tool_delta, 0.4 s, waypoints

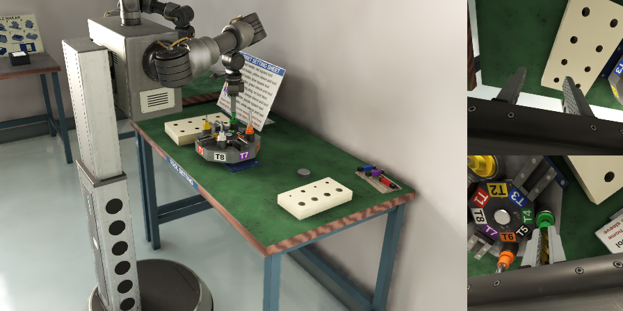R -2 714 1875, 0 100 0, 2 0 100, 11. L -219 656 2115, 0 100 0, 52 0 -86, 58. Base. Camera 889, 0 45 89, 100 0 0

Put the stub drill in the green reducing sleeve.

R500500517500500500490 L500500500 B500500500
